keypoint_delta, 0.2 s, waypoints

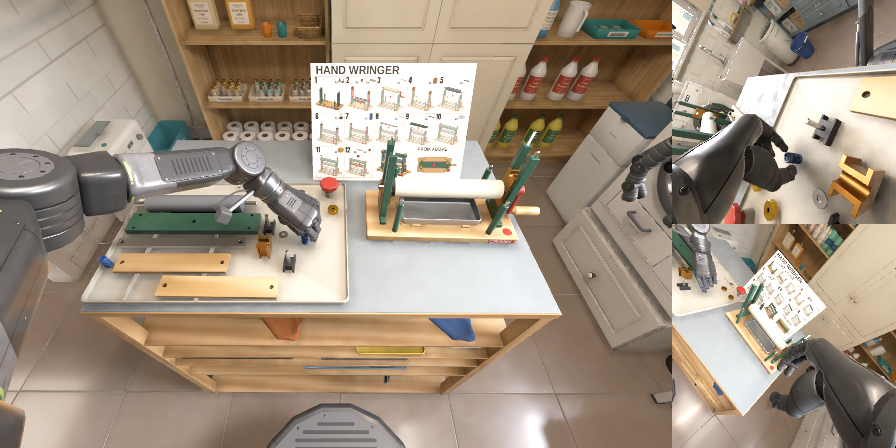R 399 276 259, 0 100 -1, -34 1 94, 33, tips 15 23 125, 23 71 126, 6 71 126, -10 40 66, -22 39 59. L -72 564 432, 13 97 21, -87 1 50, 12, tips 15 -28 124, 15 -66 126, 6 -44 71, -10 -41 63, -21 -39 57. Base. Head 0 50. Camera 1438, 0 77 64, 100 0 0

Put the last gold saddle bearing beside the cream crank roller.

R500500500498500505501500496t500500500i500500500r500500500l500500500 L500500500504500498496500502t500500500i500500500m500500503r500500503l500500503 B500500500
